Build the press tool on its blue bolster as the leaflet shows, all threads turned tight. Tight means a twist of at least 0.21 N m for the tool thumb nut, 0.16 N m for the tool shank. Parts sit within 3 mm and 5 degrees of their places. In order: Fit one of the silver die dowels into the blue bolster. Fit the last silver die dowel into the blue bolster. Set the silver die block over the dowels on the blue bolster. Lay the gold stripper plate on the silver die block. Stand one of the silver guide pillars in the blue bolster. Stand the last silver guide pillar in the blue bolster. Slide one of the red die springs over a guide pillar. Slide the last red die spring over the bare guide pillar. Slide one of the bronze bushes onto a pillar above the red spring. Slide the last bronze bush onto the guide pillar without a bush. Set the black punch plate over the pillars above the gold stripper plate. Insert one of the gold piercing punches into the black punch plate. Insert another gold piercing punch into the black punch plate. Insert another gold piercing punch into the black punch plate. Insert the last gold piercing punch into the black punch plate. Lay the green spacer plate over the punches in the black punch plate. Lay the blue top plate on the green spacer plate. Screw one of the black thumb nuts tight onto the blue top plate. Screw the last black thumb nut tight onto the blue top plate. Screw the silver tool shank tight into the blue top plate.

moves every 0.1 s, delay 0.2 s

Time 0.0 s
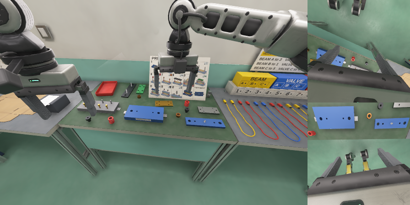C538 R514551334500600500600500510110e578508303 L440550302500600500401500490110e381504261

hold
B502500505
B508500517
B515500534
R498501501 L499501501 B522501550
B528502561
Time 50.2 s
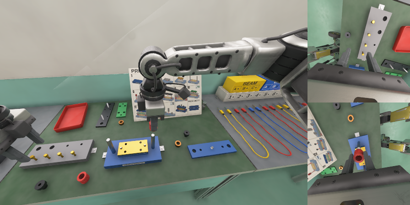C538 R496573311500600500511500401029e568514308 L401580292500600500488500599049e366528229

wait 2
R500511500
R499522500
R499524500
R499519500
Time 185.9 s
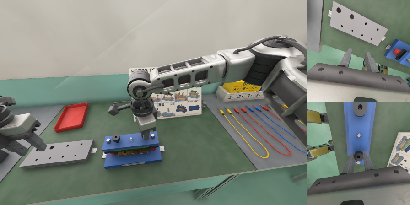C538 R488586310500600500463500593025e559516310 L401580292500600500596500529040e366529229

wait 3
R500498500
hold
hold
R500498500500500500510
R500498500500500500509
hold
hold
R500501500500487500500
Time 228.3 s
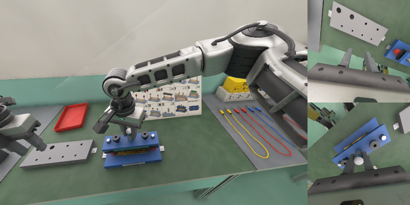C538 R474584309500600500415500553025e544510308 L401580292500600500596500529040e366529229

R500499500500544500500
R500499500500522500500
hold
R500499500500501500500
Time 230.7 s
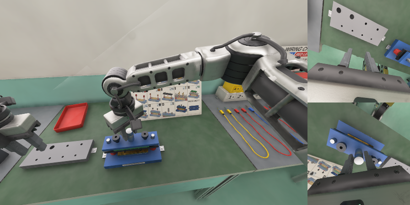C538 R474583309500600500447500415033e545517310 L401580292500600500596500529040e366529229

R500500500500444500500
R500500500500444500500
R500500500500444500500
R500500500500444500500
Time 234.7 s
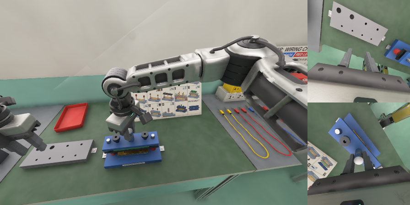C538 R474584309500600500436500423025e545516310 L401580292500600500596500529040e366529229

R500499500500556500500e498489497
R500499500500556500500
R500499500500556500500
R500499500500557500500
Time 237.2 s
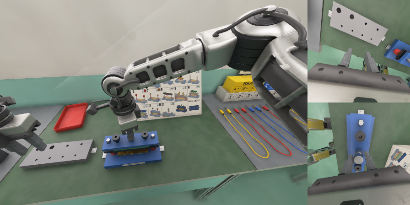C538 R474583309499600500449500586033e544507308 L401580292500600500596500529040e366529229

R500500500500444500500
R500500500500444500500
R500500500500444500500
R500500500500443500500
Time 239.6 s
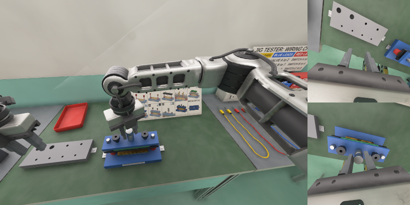C538 R474583309500600500572500570033e547523311 L401580292500600500596500529040e366529229

hold
hold
hold
hold
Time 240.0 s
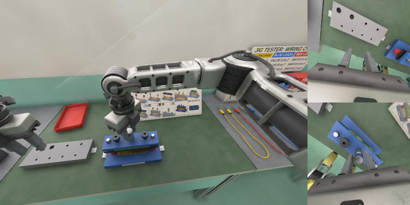C538 R474583309500600500548500588033e546524311 L401580292500600500596500529040e366529229

hold
R500501499
hold
R500501500
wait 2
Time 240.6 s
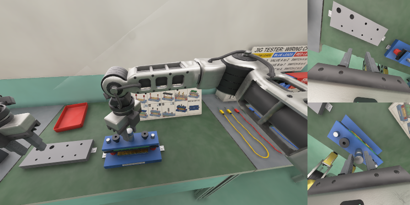C538 R474583309500600500548500588033e546524311 L401580292500600500596500529040e366529229

R500500500500500500483
hold
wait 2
R500500500500504500500
R500500500500523500500
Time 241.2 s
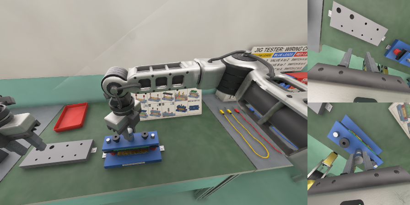C538 R474583309500600500548500588024e546524311 L401580292500600500596500529040e366529229

R500500500500544500500e502495500
R500500500500554500500
R500500500501556500500
R500500500501556500500
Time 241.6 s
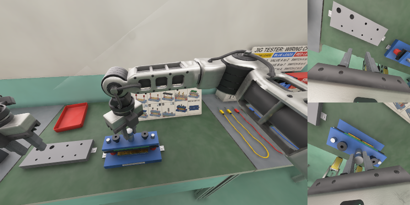C538 R474584308500600500580500560025e546523311 L401581292500600500596500529040e366529229

R500500500500556500500
R500500500500557500500
R500500500501557500500e500494499
R500500500501556500500
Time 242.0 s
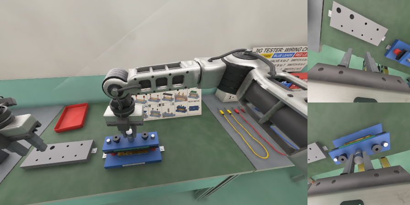C538 R474584308500600499598500482025e546523311 L401581292500600500596500529040e366529229

R500500500500556500500
R500500500500556500500
R500500500500556500500e499492499
R500500500500556500500
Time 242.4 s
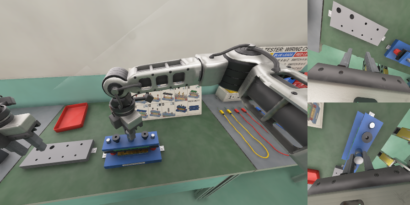C538 R474584308500600500544500410025e546520311 L401580292500600500596500529040e366529229

R500500500500557499500
R500500500500557499500
R500499500500556500500
R500499500500556500500
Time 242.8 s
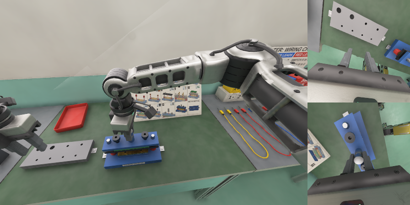C538 R474584308500600500463500407025e546517310 L401581292500600500596500529040e366529229

R500499500500556499500
R500499500500556500500e497489497
R500499500500557500500
R500499500500557500500
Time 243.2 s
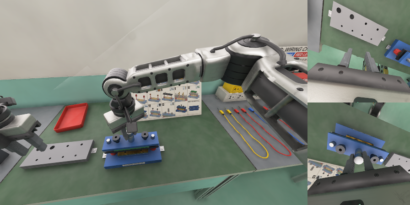C538 R474584308500600500411500454025e545514309 L401581292500600500596500529040e366529229

R500499500500556500500
R500499500500556500500
R500499500500556500500
R500499500500556500500
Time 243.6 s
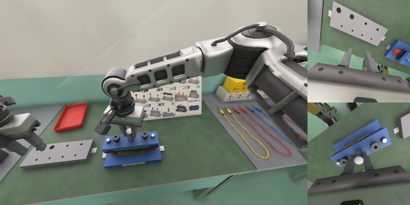C538 R474584308500600500406500535025e544510308 L401580292500600500596500529040e366529229

R500499500500553500500
R500499500500534500500
hold
R500499500500502500500
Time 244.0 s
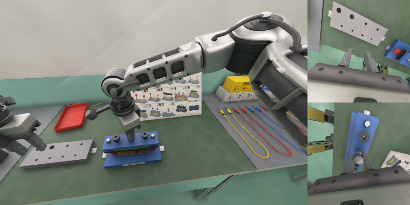C538 R474584308500600500457500590025e543507307 L401580292500600500596500529040e366529229

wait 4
R500498500
hold
hold
R500498500500500500510
R500498500500500500508
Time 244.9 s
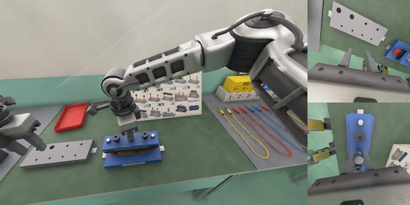C538 R474584308500600500461500592025e543507307 L401580292500600500596500529040e366529229

hold
hold
R501501500500488500500
R501500500500468500500
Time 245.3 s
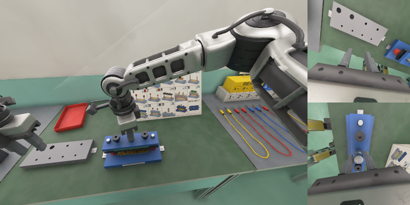C538 R474583309500600500461500592033e543507307 L401580292500600500596500529040e366529229

R500500500500454500500
R499500500500450500500
R500501500500449500500
R500500500500448500500
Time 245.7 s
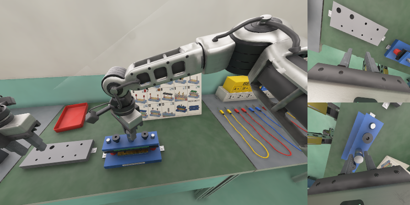C538 R474583309500600500412500548033e544510308 L401580292500600500596500529040e366529229

R500500500500448500500
R500500500500449500500
R500500500500449500500
R500500500500448500500
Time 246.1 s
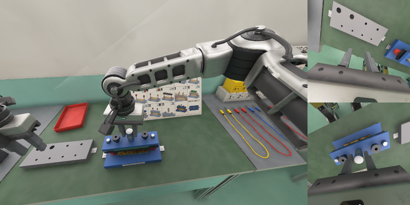C538 R474583309500600500401500483033e545514309 L401580292500600500596500529040e366529229

R500500500500448500500e501504501
R500500500500449500500
R500500500500449500500
R500500500500448500500
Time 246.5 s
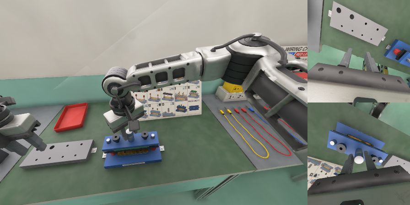C538 R474583309500600500440500420033e546516310 L401580292500600500596500529040e366529229

R500500500500448500500
R500500500500449500500
R500500500500449500500
R500500500500448500500
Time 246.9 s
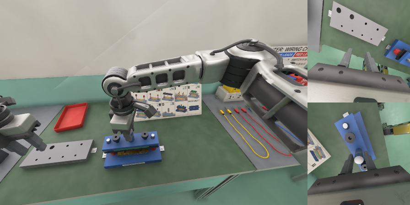C538 R474583309500600500511500401033e546519310 L401580292500600500596500529040e366529229

R500500500500460500500
R500500500500480500500
hold
hold
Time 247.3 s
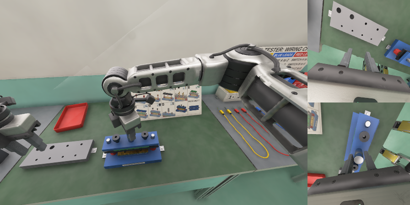C538 R474583309500600500563500422033e546521311 L401580292500600500596500529040e366529229

hold
hold
hold
R500501500
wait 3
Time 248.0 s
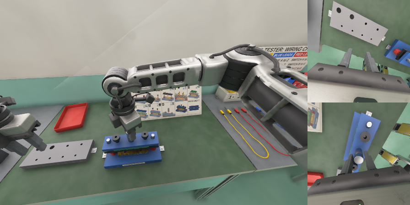C538 R474583309500600500562500422033e546521311 L401580292500600500596500529040e366529229

R499500500500500500483
hold
hold
hold
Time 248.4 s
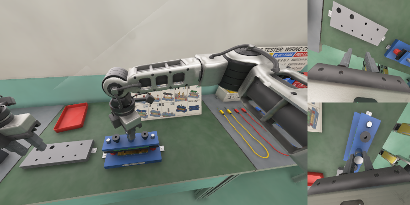C538 R474583309500600500562500422025e546521311 L401580292500600500596500529040e366529229

R500500500500511500500
R500500500500531500500e499494499
R500500500500546500500
R500500500500550500500
R500500500500551500500
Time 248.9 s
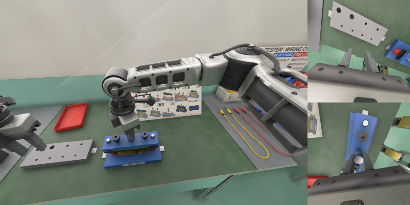C538 R474583309500600500528500404025e546519311 L401580292500600500596500529040e366529229

R500500500500551500500
R500500500500551500500
R500500500500551500500
R500500500500551500500
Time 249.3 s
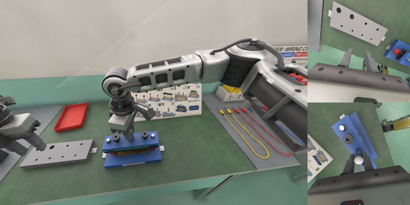C538 R474583308500600500455500411025e546517310 L401580292500600500596500529040e366529229

R500500500500551500500
R500500500500551500500e498490498
R500500501500551500500
R500500501500551500500
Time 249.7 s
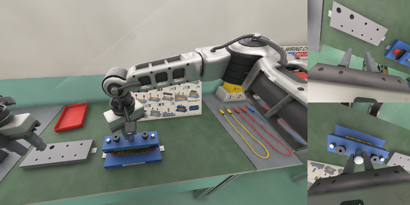C538 R474583308500600500410500457025e545514310 L401580292500600500596500529040e366529229

R500499501500551500500
R500499500500551500500
R500499500500552500500
R500499500500541500500
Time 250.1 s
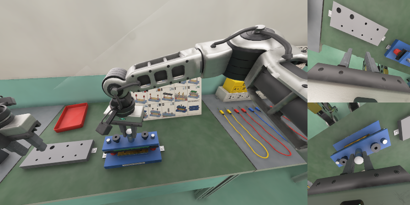C538 R474584308500600500404500529024e544511309 L401581292500600500596500529040e366529229

R501499500500521500500
hold
hold
R500500500500501500512
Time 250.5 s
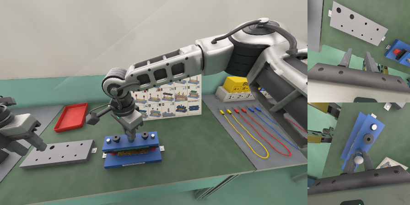C538 R474584308500600500427500568025e544510308 L401580292500600500596500529040e366529229

hold
R500500500
hold
R500497500
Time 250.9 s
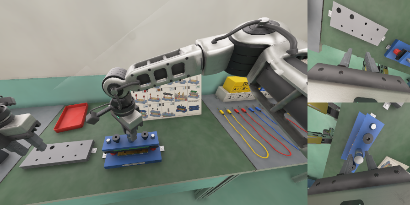C538 R474584309500600500428500569037e544510308 L401580292500600500596500529040e366529229

R500485500
R501472500500499500500
R507463499500496500500
R517464497500491500500
R535476494500480500500
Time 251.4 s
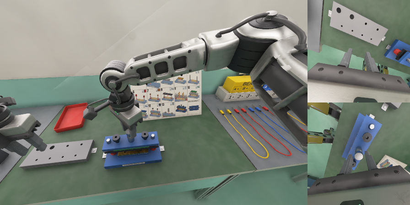C538 R475576308500600500427500568037e547505307 L401580292500600500596500529040e366529229

R552491491500470499500
R563499490500465499500
R565502489500463500500
R559502489500466500500
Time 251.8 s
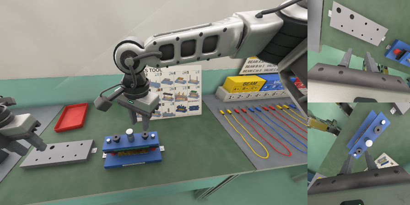C538 R495567305500600500406500535037e567504305 L401580292500600500596500529040e366529229

R550502491500471499500
R534502494499480499500e533507485
R520502497499488499500e518502490
R508501498
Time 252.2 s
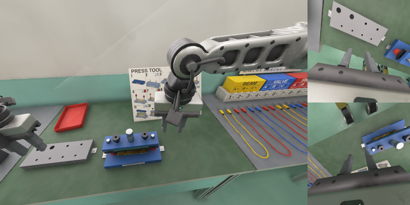C538 R515568302499600501400500496037e588508298 L401580292500600500596500529040e366529229

R502500499
hold
hold
hold
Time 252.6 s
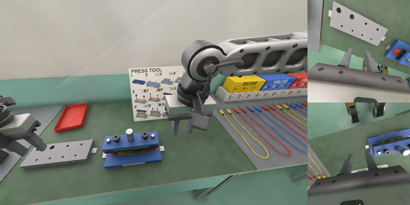C538 R518568301500600500401500489037e590508297 L401580292500600500596500529040e366529229

hold
hold
hold
hold
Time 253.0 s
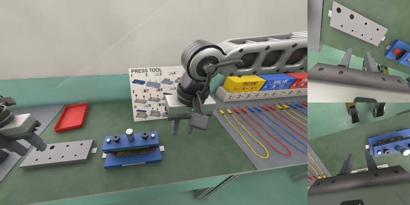C538 R518568301500600500401500489037e590508297 L401580292500600500596500529040e366529229

hold
hold
hold
hold
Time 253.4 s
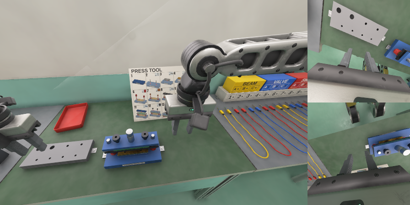C538 R518568301500600500401500489037e590508297 L401580292500600500596500529040e366529229

done
